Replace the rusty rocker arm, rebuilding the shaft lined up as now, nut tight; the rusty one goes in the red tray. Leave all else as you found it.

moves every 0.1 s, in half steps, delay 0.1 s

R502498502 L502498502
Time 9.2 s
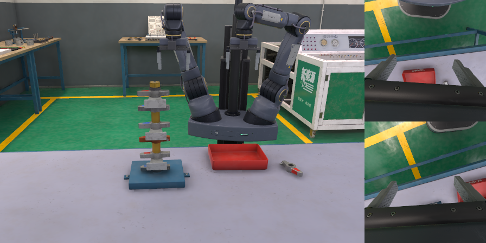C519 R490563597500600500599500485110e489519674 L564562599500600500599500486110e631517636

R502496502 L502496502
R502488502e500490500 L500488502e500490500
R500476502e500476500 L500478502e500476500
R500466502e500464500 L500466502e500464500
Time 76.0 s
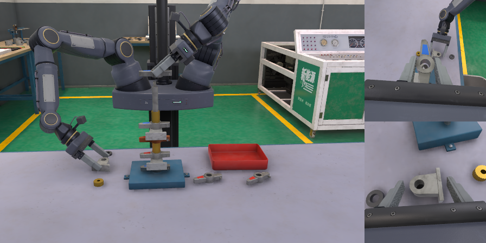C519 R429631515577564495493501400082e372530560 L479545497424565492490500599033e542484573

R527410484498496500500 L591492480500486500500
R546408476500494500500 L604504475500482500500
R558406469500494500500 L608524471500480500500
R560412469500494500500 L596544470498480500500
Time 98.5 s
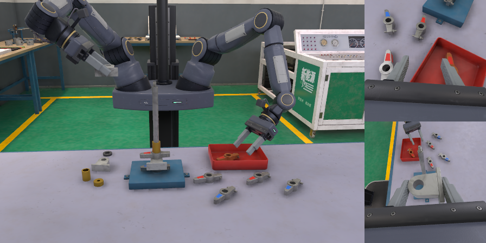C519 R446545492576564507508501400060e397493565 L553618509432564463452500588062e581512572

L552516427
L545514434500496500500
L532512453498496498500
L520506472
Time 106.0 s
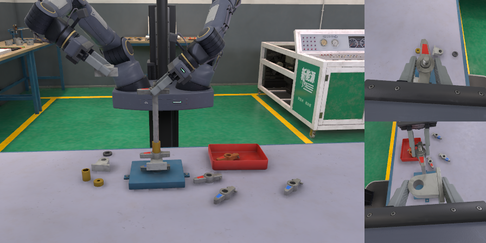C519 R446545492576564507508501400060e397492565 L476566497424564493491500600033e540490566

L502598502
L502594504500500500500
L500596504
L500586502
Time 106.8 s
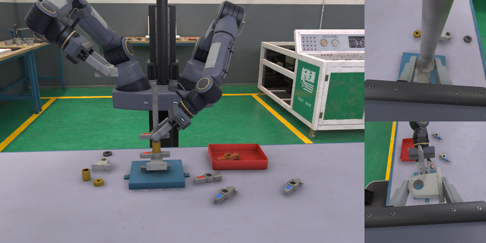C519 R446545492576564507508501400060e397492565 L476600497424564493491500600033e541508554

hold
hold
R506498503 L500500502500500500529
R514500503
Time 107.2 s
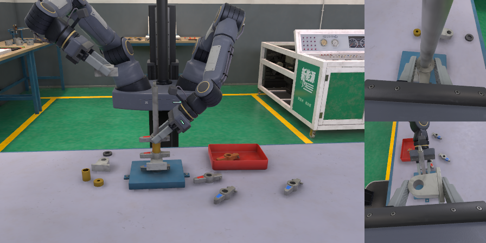C519 R446545492576564507508501400060e397492565 L476602497424564493491500600033e541509554

R528500504
R541502505
R557502507
R567504508e515500493 L504496502
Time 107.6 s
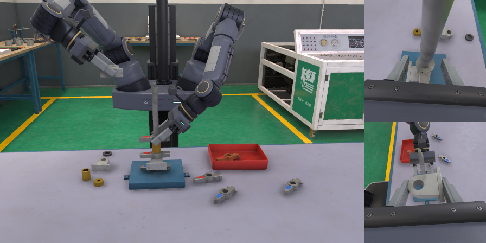C519 R451545492576564507509501400060e398492565 L476602497424564493491500600062e541509554

R575506510 L514494503
R577506510 L529490506
R575504510 L553484508
R573504510 L577480508
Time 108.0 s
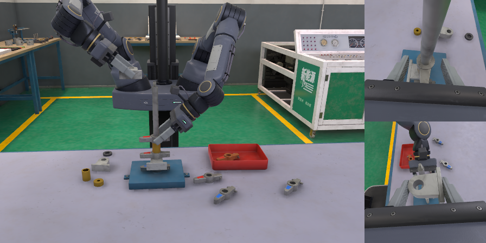C519 R465547494576564507509501400060e402491564 L478601497424564493491500600062e543508554

R561504509 L599484504500496500500
R549502506 L604494499500490500500
R532502503 L610506491500486500500
R520502504 L607516485500482500500
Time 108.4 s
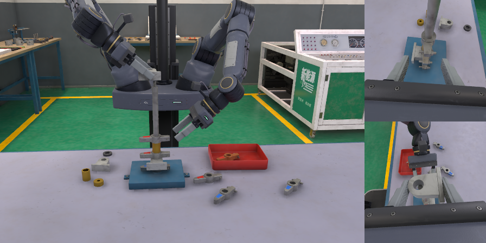C519 R478548495576564507508501400060e407491562 L497598498424564490488500599062e552506559

L607526481500478500500
L605528481500478500500
R498496502 L607530479500478500500
L605528479500478500500e534532501
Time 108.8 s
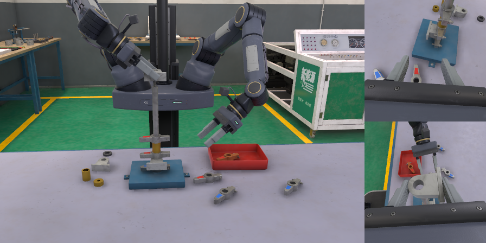C519 R481549495576564507508501400060e408491562 L519603494426564480474500596062e562509561

L605528479500476500500
L605526481500476500500
L605528481500478500500
L607528481500478500500
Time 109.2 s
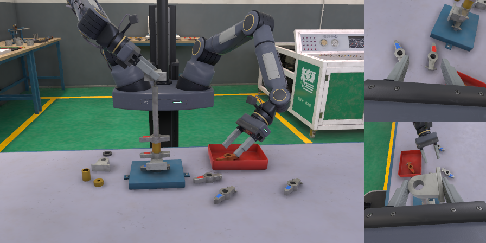C519 R481549495576564507508501400060e408491562 L541609489430564468458500591062e570515562

L607528479500478500500
L607526479500476500500
L607528481500476498500
L607528481500476498500
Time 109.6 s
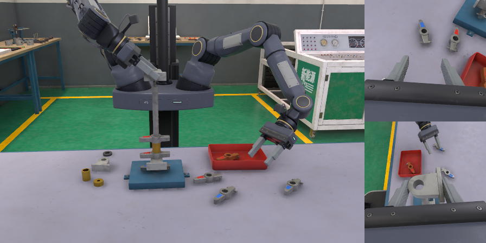C519 R481549495576564507508501400060e408491562 L566616484437564457443499582062e579528563

L599526482498480500500
L587524485498482500500
L563516489500486500500
L540508493500490498500
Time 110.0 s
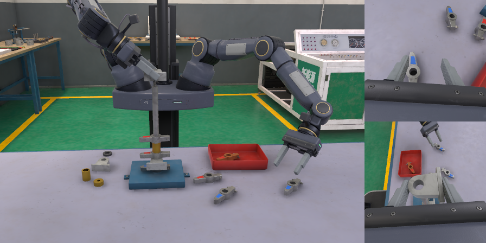C519 R481549495576564507508501400060e408491562 L584621481443564449433499574062e582537564

R498498502 L518502496
hold
hold
L498498502
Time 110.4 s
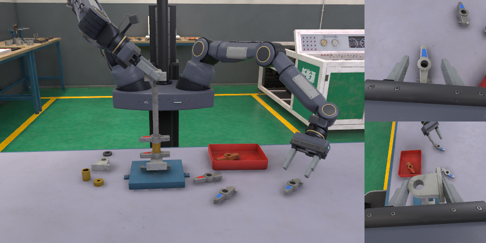C519 R481549495576564507508501400060e408491562 L589623480445564447430500571062e583541565

hold
hold
R496498502
R494498502
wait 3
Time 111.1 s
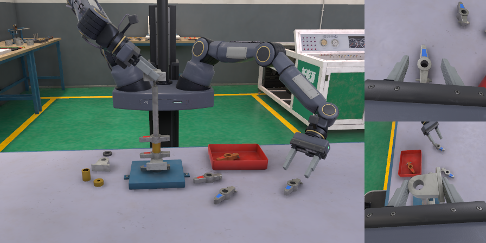C519 R481549495576564507508501400060e408491562 L590623480445564446430500571062e583541565

R498508502500498500500 L494508499
R498520504500496500500 L490520495
R498530502 L485536491
R498534502 L485546489
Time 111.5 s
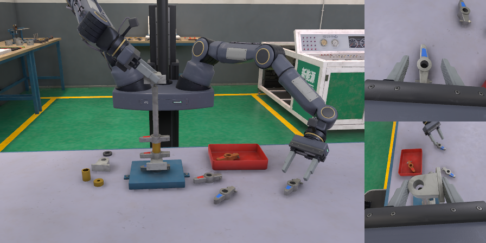C519 R481552495576564508510501401060e408492561 L588626479445564447430500571062e583543564

R498538504 L489544493
R498542502 L494532497500498500460
R498556502 L496514500500498500460
R498572502 L498504502500500500460
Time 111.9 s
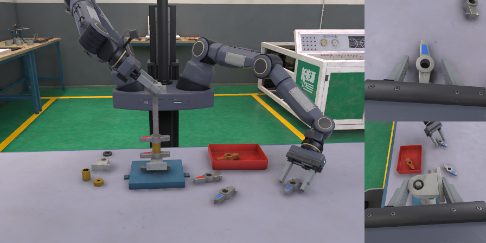C519 R481560495576564508510501401060e408494559 L587634477446564446430500571062e581552563

R498586504
R498590502 L498498502
R498590502 L498496502498500500460
R498590502 L498496502498500500466
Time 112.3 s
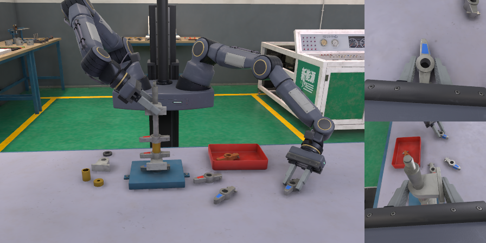C519 R481580495576564508510501401060e407504553 L587634477445564446430500571033e581553563

R498580504
R498564504
R498544504
R498526504
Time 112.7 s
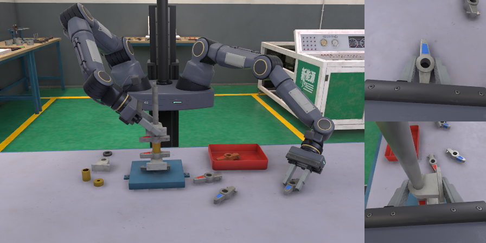C519 R481594495576564508510500400060e407510549 L587634477445564446430500571033e581553563

R498512504
hold
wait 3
L498494502
hold
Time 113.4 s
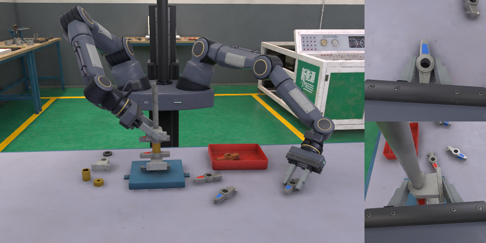C519 R481596495576564508510500400060e407513548 L587634477445564446430500571033e581553563

hold
hold
R498500504500498500522 L498484502
L496468502
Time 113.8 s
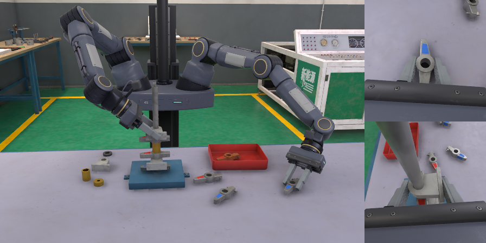C519 R481596495576564508510500400060e407513548 L587634477445564446430500571033e581553563

L490442503
L478422506500504500500
L457412512500510500500
R496496500 L435412517500514500500
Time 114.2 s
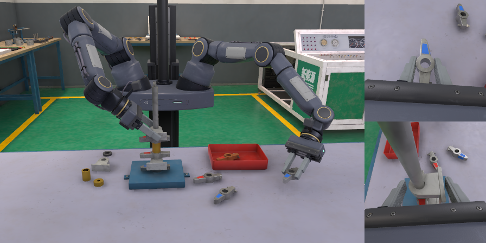C519 R481596495576564509511501401081e407513548 L584622478445564447431500572033e582542563

R486492499 L423416519500514500500
R472490498 L421418519500516500500e468414503
R446484497 L419418521500516500500
R419480493498502500468 L419418521500516500500
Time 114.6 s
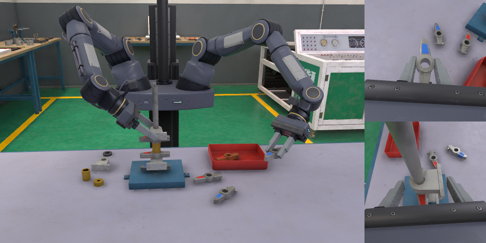C519 R477595495576564509511501401082e406512548 L569605481439564453439500579033e578522565

R401492492500504500500 L421420521500516500500
R395510495500506500500e447514514 L421418519500516500500
R395534497500508500500 L421418519500516502500
R402548500500510500500 L421420519500516502500
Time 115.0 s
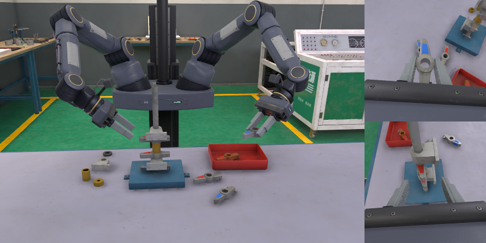C519 R457595493576564506507500400055e397512552 L552589485435564460448500585033e571506568

R408560502500510500500 L423420520500516500500
R408562502500512500500 L421418521500516500500
R408562502500512500500 L423420519500514500500
R408562502500512500500 L423420519500514500500
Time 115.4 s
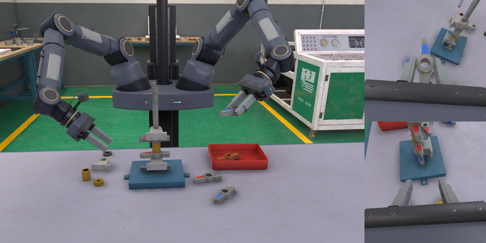C519 R438607493577564500500500400050e387519554 L536573489431564467457500590033e564494572

R414560499500510500500 L421420521500516500500
R426552500500510502500 L421422521500516502500
R444538501 L415428519500516502500
R464522501500504500500 L411436518500516500500
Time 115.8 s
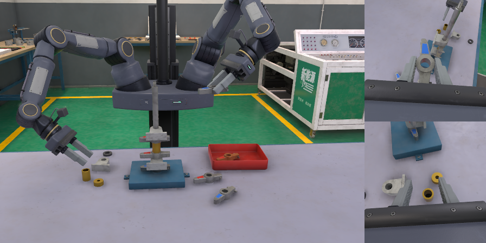C519 R421619493576564495492501400050e380529555 L520557492428564475467500595033e557486577

R484510501 L405448516500518500500
L397458515498518502500
L393474515498518502500
L397486513500516500500
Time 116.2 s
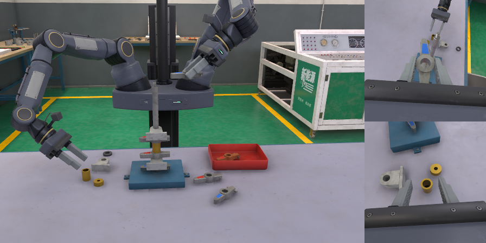C519 R417622493577564494492501400050e378532555 L499548495425564484479500598033e550482578

L401494510500514500500
L410502508500512500500
L436504505500508502500
L460502505500506502500
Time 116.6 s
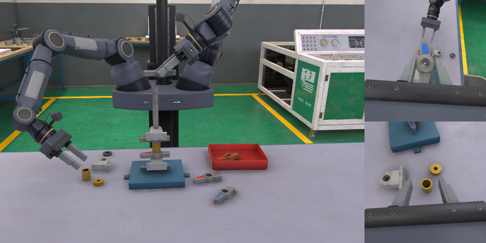C519 R417622493577564494492501400050e378532555 L480547497424565492489500599033e542483574

L484498505
L496498504
L502498502
hold
hold
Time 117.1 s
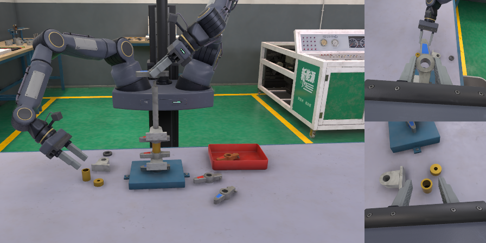C519 R417622493577564494492501400050e378532555 L476548497423564493491500600033e540484573

hold
R502498502 L504498504
R504498502 L506500503
hold
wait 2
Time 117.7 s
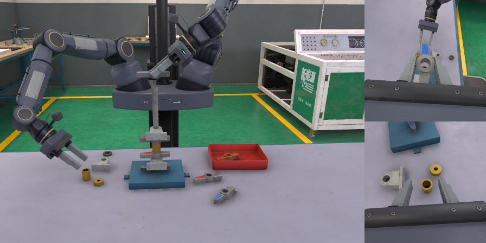C519 R418622493577564494492501400050e378532555 L477548497423564493491500600033e540484573

R506508501 L500510502
R512520501 L500522504500502500500
R516538499 L502532504
R516546499 L502534502
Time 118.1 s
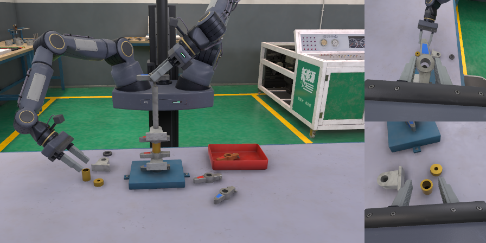C519 R419625493577564494492501400050e379533555 L476551497423564494492499600033e540485572

R514544501 L502538502
R510532501498502502460 L500546504
R504516502498502502460 L502562504
R502504502500500500460 L502580504
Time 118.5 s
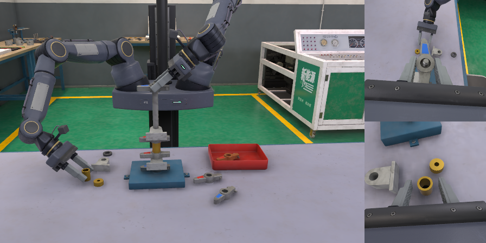C519 R422633493576564493491500400050e380540553 L476563497423564494492500600033e541489568

L502590502
R500498502500500500464 L502592502
L502586502
L502572502
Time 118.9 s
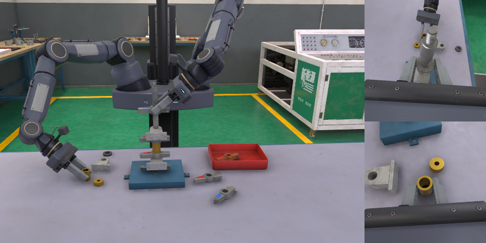C519 R421633492576564493491501400026e380541553 L476579497423564494492499600033e542495563

L502550504
R502498502 L502530504
L502512502
hold
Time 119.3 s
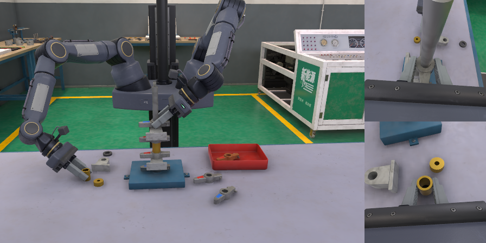C519 R421633492576564493491500400026e380541553 L476589497423564494491500600033e542501558

hold
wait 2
R502486502 L500498502498500500529
R502468502
R504438500
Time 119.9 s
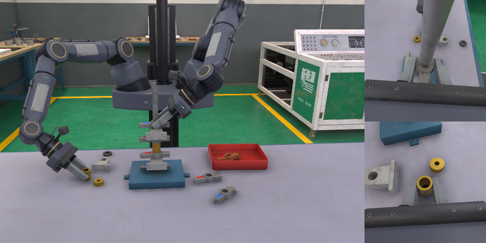C519 R421633493576564493491501400026e380540553 L476589497424564494492500600033e542502558

R510416501500498500500 L502498504
R522400502500496500500
R531394505500496500500 L504498504
R537388507500494500500 L512496503
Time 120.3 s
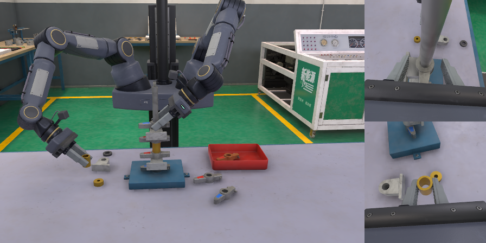C519 R423618492576564494492500400026e380528555 L476589497424564493492500600062e542502558

R537390507500494500500 L528492504
R539394505500494498500e516438521 L553488506
R539392505500496498500e516442523 L575484508
R539390505500496500500e520442522 L593484504500498500500
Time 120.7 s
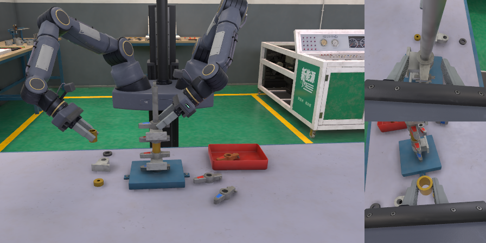C519 R432593493577564497496500400026e385508560 L484588498424564493491500600062e547500561

R539392507500494500500 L598494496500492500500
R539390505500494500500 L596518478500482500500
R541390505500494500500 L585542461500474500500
R547394504 L574560450500468500500
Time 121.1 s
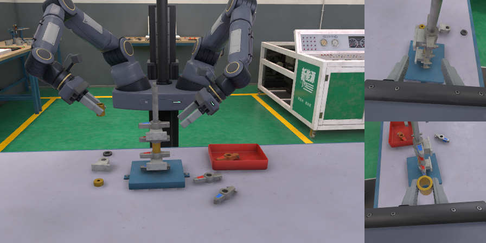C519 R438574494576564500499501400026e388500564 L501588496424564489486500599062e554500563

R555402507500494498500 L566566444500464500500
R569412508500494498500 L563570440500462500500
R583426509500494500500 L563570440500462500500
R597446512500494500500 L565574440500460500500
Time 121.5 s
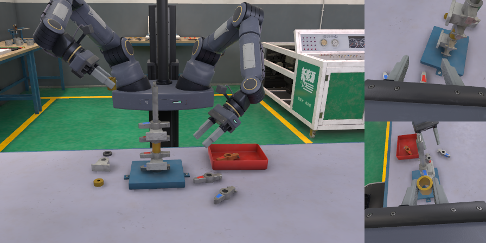C519 R449554495577564502503500400026e394491568 L515601485429564471462500593062e559510559

R605468513500494500500 L563570442500462498500
R601488512500494498500 L558564447500464498500
R593498510 L552558453498468500500
R569504508 L539542467498476500500
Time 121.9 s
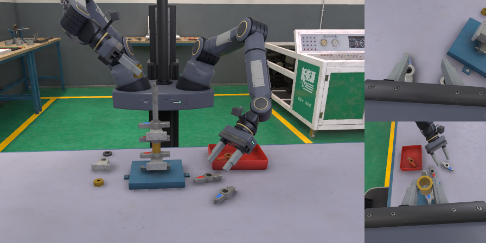C519 R470546497576564506507501400026e403489566 L528616473439565454440499580062e563522555

R543502506498498500500 L524524480500486500500
R516500505 L509508491
hold
hold
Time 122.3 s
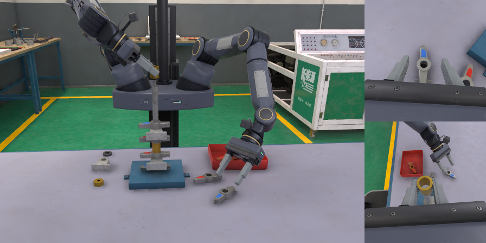C519 R480547498576564507509500400026e407489564 L534622467444564447431499572062e564529554

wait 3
R498500502 L496498500
hold
L496498502
R498498502
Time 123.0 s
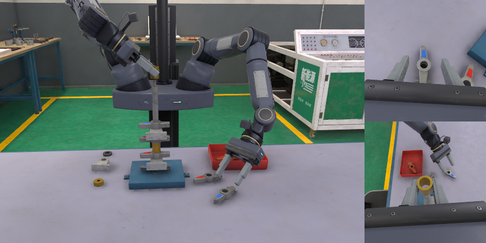C519 R480548498576564507509500400026e407489564 L533622467444564447431499572062e564529554

hold
L500500500
R498508504 L496508498
R498518504 L492522497
R498528504 L489538493
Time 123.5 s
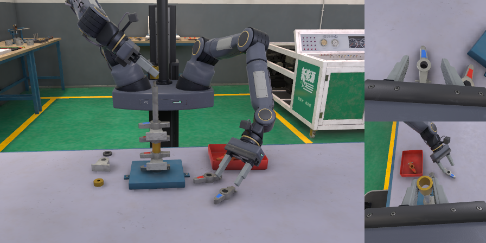C519 R480549498576564506509500400026e407489564 L533623467444564447431499572062e563531553

R498534504 L489548491
R500536504 L491544493
R500538504 L496534496498500498460
R498552504 L500516500498498498460
